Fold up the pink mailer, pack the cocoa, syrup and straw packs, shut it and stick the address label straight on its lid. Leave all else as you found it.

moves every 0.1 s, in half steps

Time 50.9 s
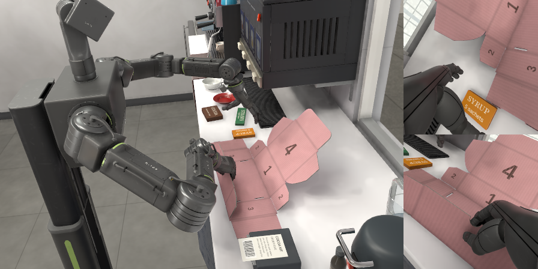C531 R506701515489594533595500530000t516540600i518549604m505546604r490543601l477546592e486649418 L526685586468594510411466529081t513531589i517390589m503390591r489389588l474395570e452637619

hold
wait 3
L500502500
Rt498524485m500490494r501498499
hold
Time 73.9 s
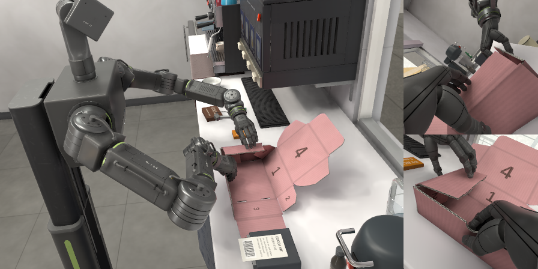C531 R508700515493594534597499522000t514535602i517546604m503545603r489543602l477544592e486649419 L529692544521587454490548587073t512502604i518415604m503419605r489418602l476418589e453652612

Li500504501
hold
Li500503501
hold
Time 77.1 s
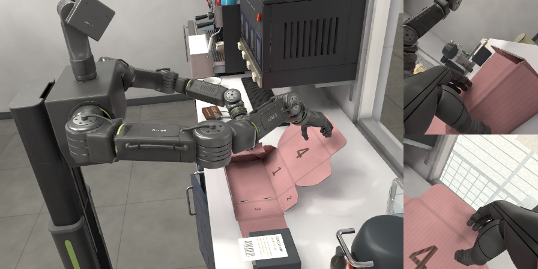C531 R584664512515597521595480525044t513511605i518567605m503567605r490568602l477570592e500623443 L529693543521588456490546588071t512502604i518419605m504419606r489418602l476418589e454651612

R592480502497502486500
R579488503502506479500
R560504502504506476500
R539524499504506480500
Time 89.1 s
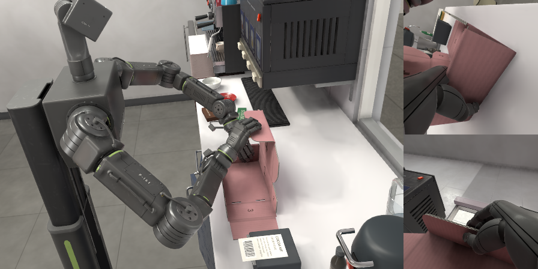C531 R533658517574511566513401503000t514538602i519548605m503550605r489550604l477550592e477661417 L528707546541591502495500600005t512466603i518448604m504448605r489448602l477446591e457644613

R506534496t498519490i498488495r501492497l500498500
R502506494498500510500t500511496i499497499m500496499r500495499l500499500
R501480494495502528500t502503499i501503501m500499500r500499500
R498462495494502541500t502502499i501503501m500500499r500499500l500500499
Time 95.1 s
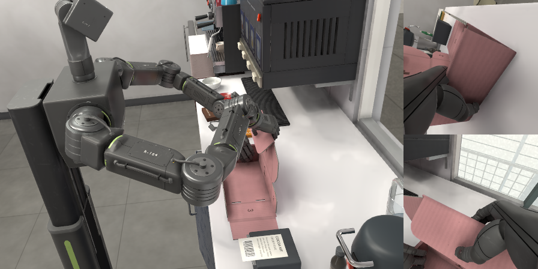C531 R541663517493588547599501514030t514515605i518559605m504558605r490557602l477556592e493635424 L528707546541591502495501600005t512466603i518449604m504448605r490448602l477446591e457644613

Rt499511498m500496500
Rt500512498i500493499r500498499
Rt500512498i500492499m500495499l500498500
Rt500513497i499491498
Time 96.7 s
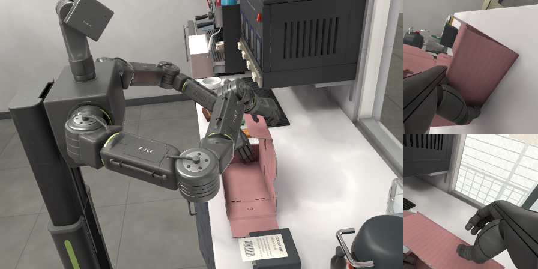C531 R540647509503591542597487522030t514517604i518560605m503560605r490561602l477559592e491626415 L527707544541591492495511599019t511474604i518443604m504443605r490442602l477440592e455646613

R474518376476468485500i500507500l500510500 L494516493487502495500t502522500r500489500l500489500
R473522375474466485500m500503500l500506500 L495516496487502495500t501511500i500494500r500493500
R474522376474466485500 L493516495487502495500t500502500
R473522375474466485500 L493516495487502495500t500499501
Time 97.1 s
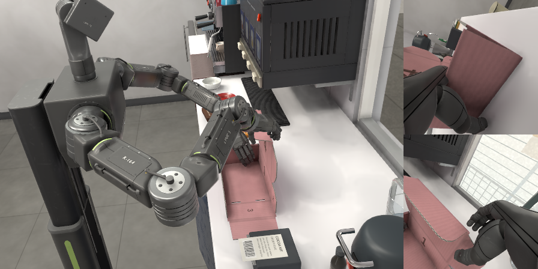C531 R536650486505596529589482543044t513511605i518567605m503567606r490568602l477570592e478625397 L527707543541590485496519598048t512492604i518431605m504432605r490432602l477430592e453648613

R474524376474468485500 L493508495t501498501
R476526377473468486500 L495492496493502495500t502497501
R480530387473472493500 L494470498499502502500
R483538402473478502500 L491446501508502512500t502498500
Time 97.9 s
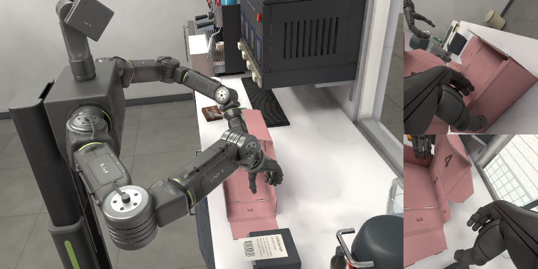C531 R531665450497600498573504568044t513511605i518567605m503567606r490568602l477570592e461623385 L524693543525596491495511599044t513489605i518432605m504432605r490432602l477431592e457639615

R510592482468500534500 L487452514515502526500i500505500m500504500r500505500l500505500
R509602499466500533500 L490472519511500520500t500496500i500505500m499504500r500505500l500504500
R505588509474500526500 L490490524506500516500t500496500i500504500m499504501
R501554509483500515500 L492498525505500515500t499500500i500501500m500501501
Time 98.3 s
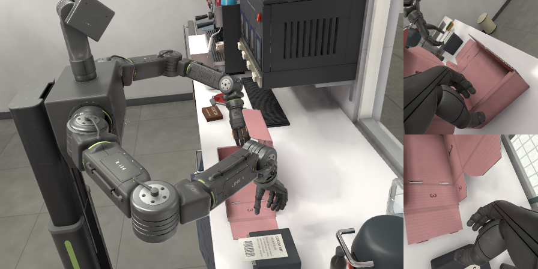C531 R532682448477595479569531565044t513511605i518567605m503567606r490568602l477570592e472627392 L522687547512599498495502600032t513483605i518439605m503438605r490439602l477438592e460634615

L491500520t500491498i500505499m500502499
L493498510502500505500t500499500i500501500m500502500
Lt501492498i500504499m500503499
Lt500503501i500499501m500501501
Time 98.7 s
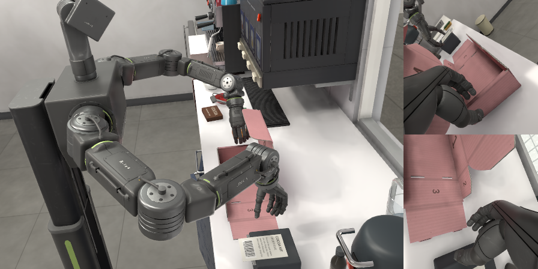C531 R532685448474594476569535564044t513511605i518567605m503567606r490568602l477570592e473628393 L521687549507600500495501600025t513478604i518442605m503440605r490440602l477438592e460633615

hold
hold
L497500501i500499500
hold
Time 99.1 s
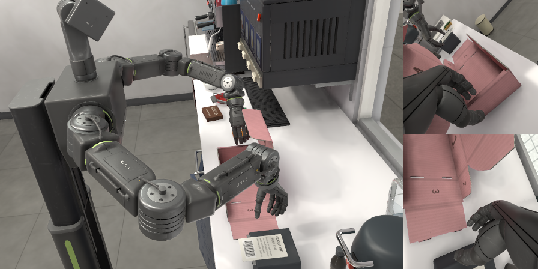C531 R532685448474594476569535564044t513511605i518567605m503567606r490568602l477570592e473628393 L521687549507600500495501600028t513481605i518441606m503440606r490440602l477438592e460633615

R496496500 L497500503
hold
hold
L497500501
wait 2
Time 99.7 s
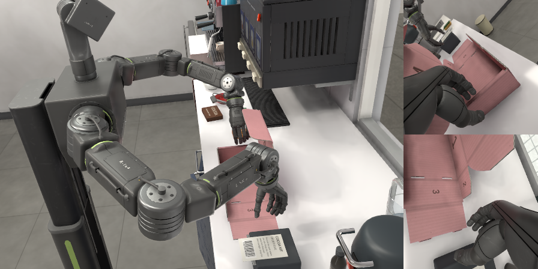C531 R532685448474594476569535564044t513511605i518567605m503567606r490568602l477570592e473628393 L521687550507600500495501600028t513481605i518440605m503440606r490440602l477438592e459633615

Rt503502500i500504500m500501500
Rt525515499i501517498m500510501r499504500 L498500499
Rt542534488i503533492m500529500r499514500l498504499
Rt541551473i504540483m500547490r497533495l493519492
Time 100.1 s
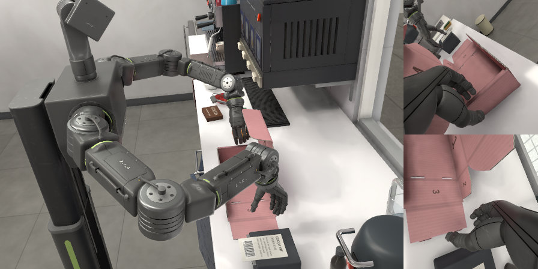C531 R532685448474594476569535564046t547532600i519592601m503587607r489577603l476573592e473628393 L521687550507600500495501600028t513481605i518440605m503440606r490440602l477438592e459633615

Rt516558463i503532482m500547480r496545483l491527486
Rt492547467m500531481r497537481l492525484
Rt489525482i501508493m500513490l496514488
Rt490510494i501506494m500505495r500507493
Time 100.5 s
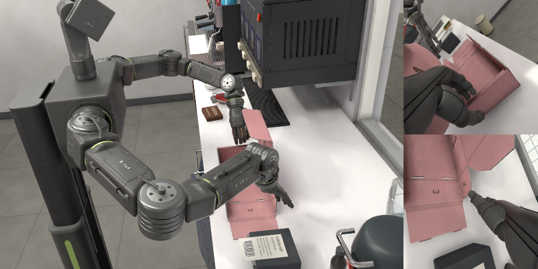C531 R532685448474594476569535564025t552585563i522617585m503627588r485620584l468600575e473628393 L521687550507600500495501600028t513481605i518440605m503440606r490440602l477438592e460633615

Rt494504499r500502497l499502497
Rr500500499 L496504500
Rr500499500 L496512500
Rr500499500 L494518499
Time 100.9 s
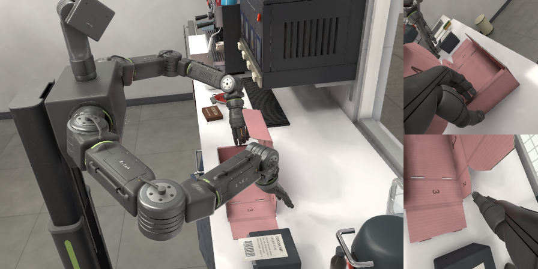C531 R532685448474594476569535564025t547587563i523621581m503628586r486618587l467600575e473628393 L521689550507600500495501600028t513481605i518440605m503440606r490440602l477438592e459634615

Rr499503496 L496520500
L496520500
L497526501
L497530503m500499500
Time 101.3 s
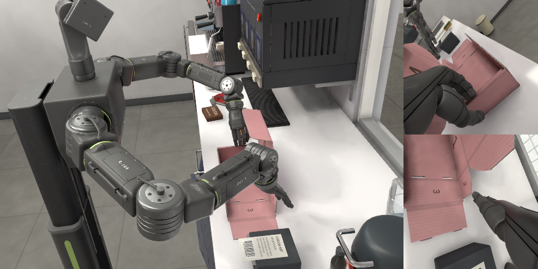C531 R532685448475594476569535564025t547587563i523621581m503628586r485619586l467600575e473628393 L521689549508600499495502600026t513481605i517443604m503442605r490440602l477438592e459635615

Rr500503496
Li501496502
hold
Li501495503m500497501
Li502494503m500496501
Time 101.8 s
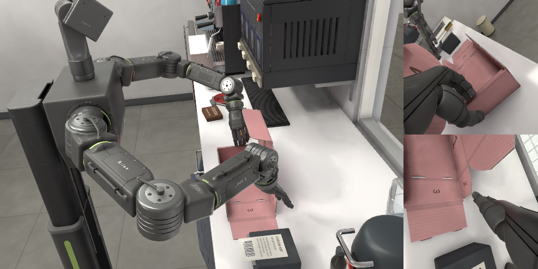C531 R532685448475594476569535564025t547587563i523621581m503628586r485619585l467600575e473628394 L521690549508600498495503600026t513481605i517443604m503441605r490440602l477438592e459635614

R500514504 L496514505503496503500t500502500i502491503m500494501r500498500l500498500
R501542509 L494490499502490505500i502490503
R502552512 L489478491499482506500i502490503m500499500
R499534508 L485478479497472507500i501493501m500501500
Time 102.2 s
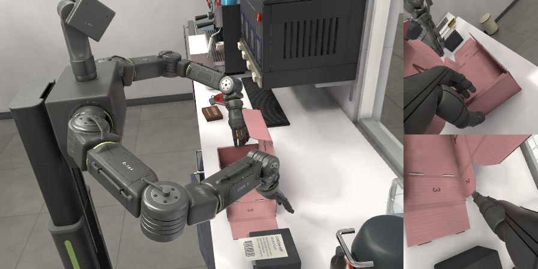C531 R533692450474594476569535564025t547587563i523621581m503628586r485619585l467600575e474630395 L520688548505600498487503599035t513483605i519434607m503437606r490438602l477436592e459635615

L480484470492464509500i499502499m500502500e495488507
L479492467491460511500i499505499
L479498467489458511500i499504499
L483500469489458511500
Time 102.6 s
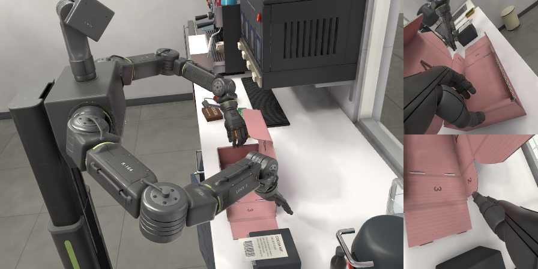C531 R532692449475594476569535564025t547587563i523621581m503628586r485619585l467600575e474631395 L517687542499600493463507593032t513483605i518438606m503439606r490438602l477436592e457633617

L483500469489458511500
L483500469490460513500
L481500468490460513500
L479498467489458511500
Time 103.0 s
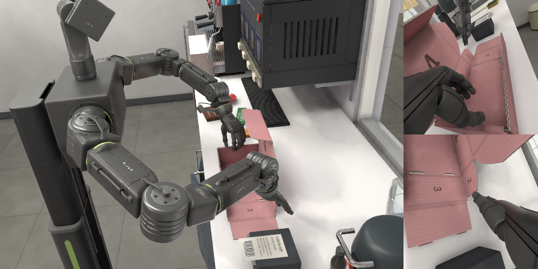C531 R532692449474594476569535564025t547587563i523621581m503628586r485619585l467600575e474631395 L514687536494599486440508580032t513483605i517438606m503439606r490438602l477436592e456633618

L478500469489458511500
L478500469489458511500
L480500470488460512500e502514494
L481498468488460512500e507516490
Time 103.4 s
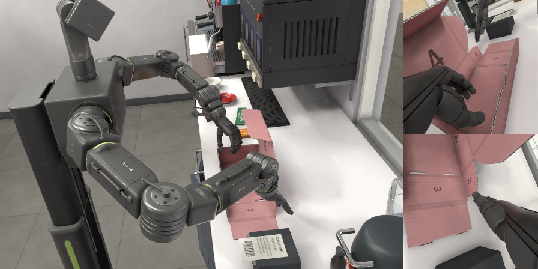C531 R532692449474594476569535564025t547587563i523621581m503628586r485619585l467600575e474631395 L510687530492597477422508562032t513483605i517438606m503439606r490438602l477436592e456635617

L481500468488458512500
L479500467489458511500
L479500467489458511500
L481498468489458511500
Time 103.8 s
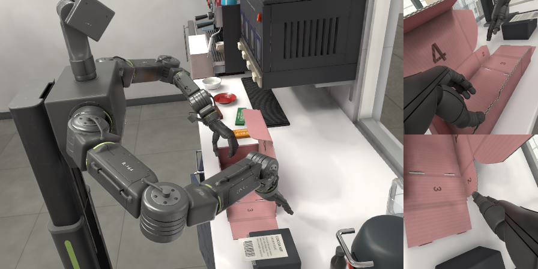C531 R532692449474594476569535564025t547587563i523621581m503628586r485619585l467600575e474631395 L507687524492595469408505539032t513483605i517438606m503439606r490438602l477436592e456640615

L481500468489458511500
L481500468489458511500
L481510472492464508500t500497500i500503500m500502500r500505500l500505500
L486532481499474502500t500491498i500506499m500503499
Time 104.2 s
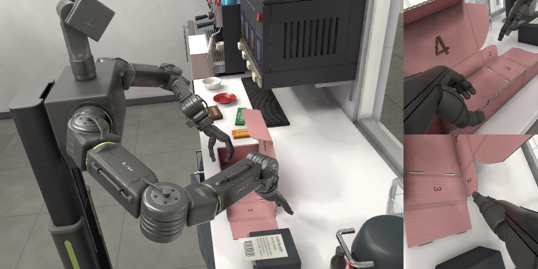C531 R532692449474594476569535564025t547587563i523621581m503628586r485619585l467600575e474631395 L504688519495592462401501516029t513482605i517440606m503440606r490440602l477439592e457647611

L490548487504482495500t500497500i500503500m500503500r500502500l500502500
L495552491508488492500t500496500i500506500m500505500r500505500l500505500e500534478
L496544494505492493500m500505500r500505500l500505500e501526483
L497528497t500496500i500506500m500505500r500505500l500505500
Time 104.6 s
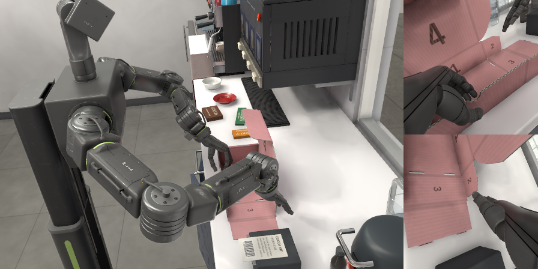C531 R532692449474594476569535564025t547587563i523621581m503628586r485619585l467600575e474631395 L504696517501594465400504509018t513476604i517446606m503445605r490446602l477444592e458653607

L497518501t500496500i500504500m500505500r500505500l500504500
L499512502t500496500m500504500r500503500
L497512501t500493498i500505498m500502499
L497512501t501483494i500510496m500505498
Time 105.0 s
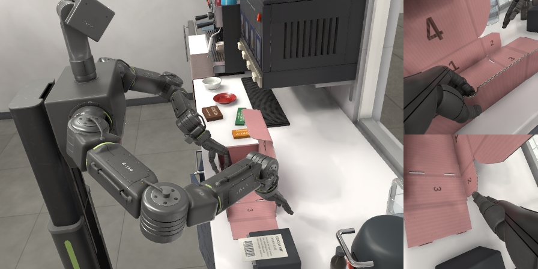C531 R532692449475594476569535564025t547587563i523621581m503628586r485619585l467600575e474631395 L504699517501594465400505508007t513470604i517452605m503450605r490449602l477447592e457655607

L499510502t500497500i500505500m500505500r500505500l500505500
L499506502501500503500t500505502i500496501m500503501
L502504501502500505500t499507502m500503501r500506500l500505500
L502502501501500507500m500505500r500505500l500505500
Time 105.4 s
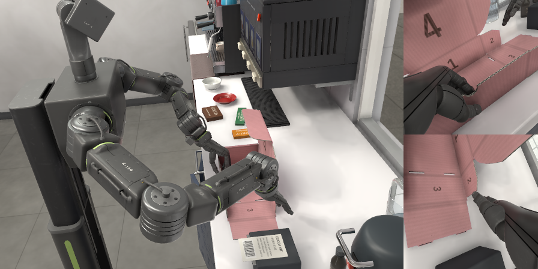C531 R532692449474594476569535564025t547587563i523621581m503628586r485619585l467600575e474631395 L504700517499594466400503508007t513472604i518450605m503454605r489455603l477453592e457655607

L500504500t500495498i500503499m500501499
L499508502t502482494i500510497m500502498
L497510501t503473489i499515495m501504497
Lt503476488i499513495m501506497r501504498
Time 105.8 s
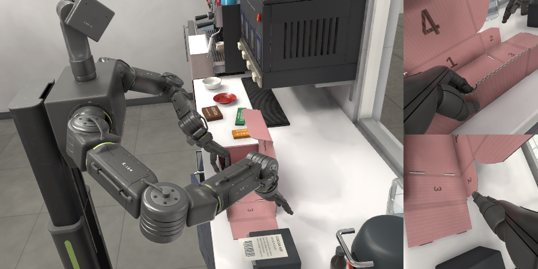C531 R532692449475594476569535564025t547587563i523621581m503628586r485619585l467600575e474631395 L504701517498594466400501508000t513465603i517454604m504456604r489457603l476456592e457655606

Lm501507497r501505497
Li499513494r501506497l500501500
Lt502478489r501505498
hold
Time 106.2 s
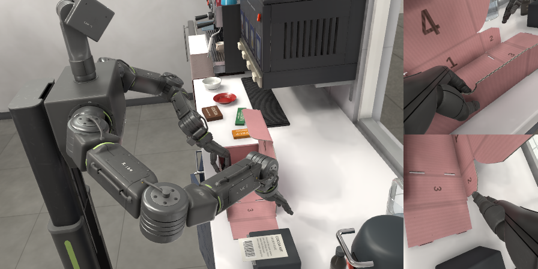C531 R532692449474594476569535564025t547587563i523621581m503628586r485619585l467600575e474631395 L505701517498594466400501509000t514465603i514455604m504456604r490458602l476457592e457655606

hold
R501516539500498500500 L497506501
R499530574500496500500 L498508499
R479526576500490500500e528514531 L498510499
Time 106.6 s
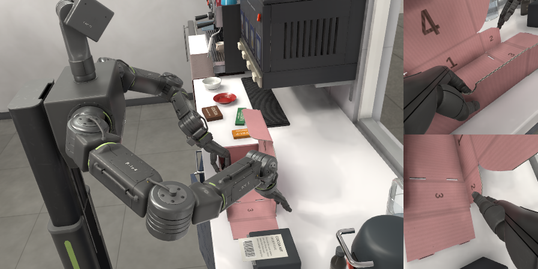C531 R532695457475594476568535565025t547587563i522621581m503628586r485619585l467600575e477633398 L505701517498594466400501509000t513465603i514455604m504456604r490458602l476457592e457655606

R452510551500484500500e506502507
R432496536500478500500 L498510499
R432492538499474502500 L496510498501498503500
R447488553493472506500
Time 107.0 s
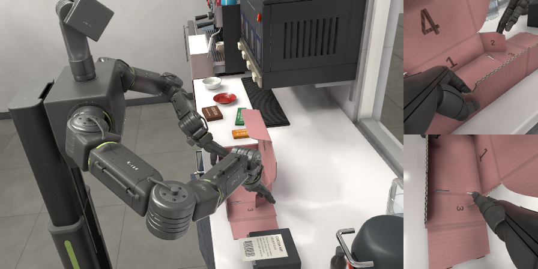C531 R522695464478593472558536573025t547587563i521621581m503628586r485619585l467600575e477633398 L505701517498594466400501508000t514465603i514455604m504456604r490458602l476457592e457655606

R467486567490470509500
R489490578490472509500i502499500e553498564 Lt501478489i502513495r500504498
R505496580493474506500i503500500e556488572
R521500578497478503500e554488577
